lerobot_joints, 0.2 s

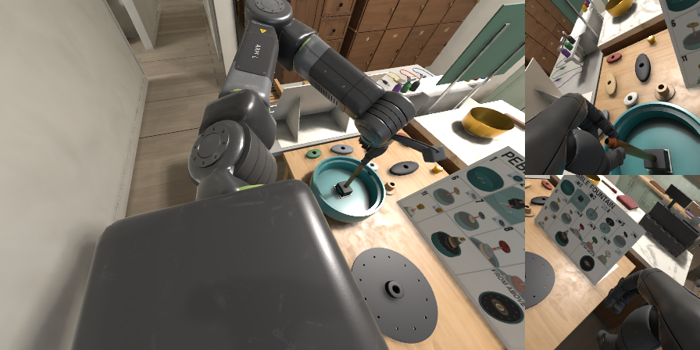R joints 91 90 -73 129 -85 67 -155, 350 -299 303, -4 14 -99, 94 33 0, 30, tips 15 24 124, 24 69 125, 6 70 125, -10 40 66, -22 40 60. L joints 118 67 -124 134 55 -80 99, 389 298 201, 0 0 -100, -89 -46 0, 2, tips 15 -35 124, 16 -59 125, 7 -44 64, -10 -41 57, -22 -41 52. Torso joints 386. Base. Head 75 56. Camera 9 68 606, 14 53 -83, 96 -26 0
{"right_j1.pos": 91.5, "right_j2.pos": 89.6, "right_j3.pos": -72.6, "right_j4.pos": 128.9, "right_j5.pos": -85.0, "right_j6.pos": 67.3, "right_j7.pos": -155.4, "right_grip.pos": 32, "right_thumb_x.pos": 15.1, "right_thumb_y.pos": 24.1, "right_thumb_z.pos": 124.2, "right_index_x.pos": 23.7, "right_index_y.pos": 69.2, "right_index_z.pos": 125.3, "right_middle_x.pos": 6.2, "right_middle_y.pos": 69.5, "right_middle_z.pos": 125.4, "right_ring_x.pos": -9.8, "right_ring_y.pos": 40.4, "right_ring_z.pos": 65.7, "right_little_x.pos": -21.6, "right_little_y.pos": 39.6, "right_little_z.pos": 59.5, "left_j1.pos": 118.0, "left_j2.pos": 67.3, "left_j3.pos": -124.1, "left_j4.pos": 134.3, "left_j5.pos": 54.5, "left_j6.pos": -80.3, "left_j7.pos": 98.5, "left_grip.pos": 2, "left_thumb_x.pos": 15.4, "left_thumb_y.pos": -34.6, "left_thumb_z.pos": 123.7, "left_index_x.pos": 15.7, "left_index_y.pos": -59.2, "left_index_z.pos": 125.2, "left_middle_x.pos": 6.9, "left_middle_y.pos": -44.3, "left_middle_z.pos": 63.8, "left_ring_x.pos": -9.6, "left_ring_y.pos": -41.0, "left_ring_z.pos": 57.0, "left_little_x.pos": -21.7, "left_little_y.pos": -41.0, "left_little_z.pos": 51.5, "t1.pos": 386.0, "forward.pos": 0.0, "left.pos": 0.0, "turn_left.pos": 0.0, "pan.pos": 74.8, "tilt.pos": 56.3}

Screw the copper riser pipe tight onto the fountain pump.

{"right_j1.pos": 91.5, "right_j2.pos": 89.5, "right_j3.pos": -72.6, "right_j4.pos": 128.9, "right_j5.pos": -85.1, "right_j6.pos": 67.3, "right_j7.pos": -155.4, "right_grip.pos": 32, "right_thumb_x.pos": 15.0, "right_thumb_y.pos": 23.5, "right_thumb_z.pos": 123.9, "right_index_x.pos": 23.7, "right_index_y.pos": 68.9, "right_index_z.pos": 125.3, "right_middle_x.pos": 6.2, "right_middle_y.pos": 69.6, "right_middle_z.pos": 125.4, "right_ring_x.pos": -9.8, "right_ring_y.pos": 40.4, "right_ring_z.pos": 65.5, "right_little_x.pos": -21.6, "right_little_y.pos": 39.7, "right_little_z.pos": 59.3, "left_j1.pos": 119.2, "left_j2.pos": 78.1, "left_j3.pos": -124.3, "left_j4.pos": 133.2, "left_j5.pos": 57.0, "left_j6.pos": -63.0, "left_j7.pos": 65.1, "left_grip.pos": 0, "left_thumb_x.pos": 15.9, "left_thumb_y.pos": -45.5, "left_thumb_z.pos": 120.7, "left_index_x.pos": 17.4, "left_index_y.pos": -48.3, "left_index_z.pos": 122.0, "left_middle_x.pos": 6.9, "left_middle_y.pos": -45.3, "left_middle_z.pos": 62.8, "left_ring_x.pos": -10.6, "left_ring_y.pos": -42.0, "left_ring_z.pos": 56.0, "left_little_x.pos": -21.7, "left_little_y.pos": -42.0, "left_little_z.pos": 50.5, "t1.pos": 385.9, "forward.pos": 0.0, "left.pos": 0.0, "turn_left.pos": 0.0, "pan.pos": 74.8, "tilt.pos": 56.3}
